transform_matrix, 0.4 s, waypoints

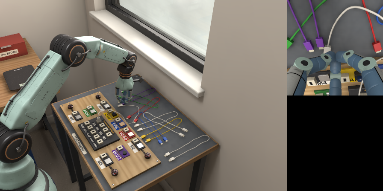R 556 -16 52, -8 6 -99, -88 -48 5, 0, tips 0 -7 147, 7 5 147, -7 5 147. Base. Camera -279 -744 934, 64 46 -61, 58 -81 0
matrix: 0.474 -0.876 -0.085 0.556 -0.876 -0.479 0.057 -0.016 -0.090 0.047 -0.995 0.052; gripper: 0.000; thumb: 0.000 -0.007 0.147; index: 0.007 0.005 0.147; middle: -0.007 0.005 0.147
base: 0.000 0.000 0.000

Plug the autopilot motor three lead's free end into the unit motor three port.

matrix: 0.341 -0.915 -0.214 0.550 -0.910 -0.379 0.171 0.002 -0.237 0.136 -0.962 0.046; gripper: 0.026; thumb: 0.000 -0.020 0.147; index: 0.018 0.011 0.147; middle: -0.017 0.011 0.147
